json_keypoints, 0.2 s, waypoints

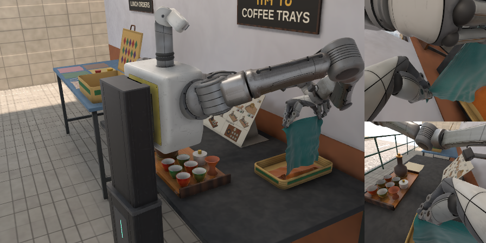R 526 -158 271, -46 5 -88, 11 99 0, 0, tips 18 45 135, 26 52 135, 6 51 136, -11 51 132. L 714 -179 270, 40 -5 -92, 12 99 0, 0, tips 17 -44 136, 25 -54 136, 7 -52 136, -11 -51 131. Base. Camera -575 -1086 828, 50 79 -36, 83 -55 -4
{"right": {"points": [581.5, -164.4, 376.8, 524.7, -167.9, 270.7, 527.0, -148.0, 270.7], "thumb": [17.6, 45.3, 135.0], "index": [25.9, 52.3, 135.1], "middle": [5.6, 51.3, 135.6], "ring": [-10.9, 51.3, 131.7]}, "left": {"points": [666.3, -173.4, 380.0, 715.4, -169.1, 270.1, 713.0, -188.9, 270.1], "thumb": [17.4, -44.2, 135.5], "index": [24.9, -53.9, 135.6], "middle": [6.5, -52.2, 136.2], "ring": [-11.2, -51.0, 131.4]}, "base": [0.0, 0.0, 0.000]}

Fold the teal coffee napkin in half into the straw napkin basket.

{"right": {"points": [579.3, -170.8, 369.1, 522.5, -174.1, 263.0, 524.8, -154.3, 263.0], "thumb": [20.2, 65.1, 127.7], "index": [22.6, 42.9, 131.3], "middle": [5.5, 45.5, 132.6], "ring": [-11.0, 51.1, 131.7]}, "left": {"points": [663.9, -182.3, 374.0, 713.0, -177.9, 264.2, 710.7, -197.8, 264.1], "thumb": [20.0, -66.0, 127.2], "index": [22.0, -42.4, 131.8], "middle": [6.0, -46.4, 133.1], "ring": [-11.2, -51.7, 131.4]}}
